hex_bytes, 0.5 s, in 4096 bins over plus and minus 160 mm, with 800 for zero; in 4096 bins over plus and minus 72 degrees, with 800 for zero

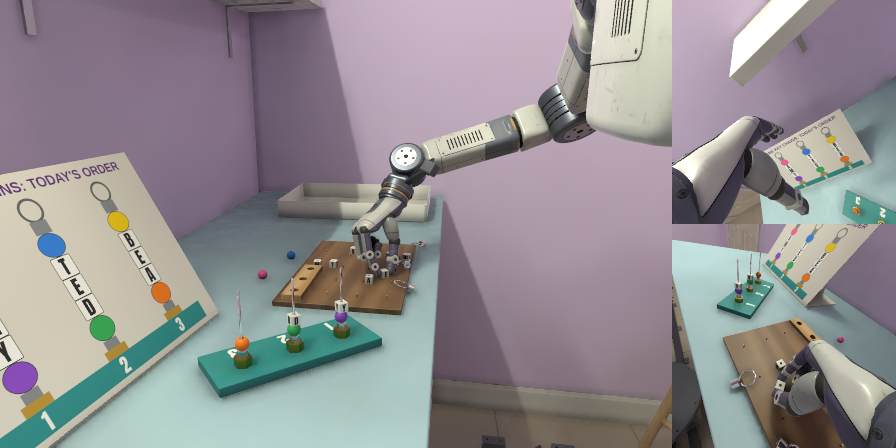R 81 337 923, 14 94 -32, -91 0 -42, 4, tips 15 32 124, 16 57 125, 7 43 74, -10 40 65, -21 40 59. L -215 -132 642, 0 100 0, 98 0 -21, 96, tips 15 12 123, 21 -106 124, 4 -106 125, -13 -107 122, -28 -104 102. Camera 364, 0 26 97, 100 2 0

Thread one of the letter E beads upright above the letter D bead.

99F94A68B80B7FF7E5FFF80C8487E780D7C27E58008027D18017FF7CA80A80E7E3800800800800800800000800800800800800800800800800800800800800800800
